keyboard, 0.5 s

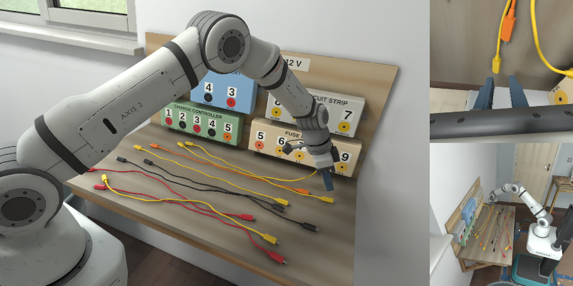R 366 485 673, 41 91 -7, 16 0 99, 24. Camera 547, 3 48 88, 100 -6 0

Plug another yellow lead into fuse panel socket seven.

> a1 f15 s6 e9
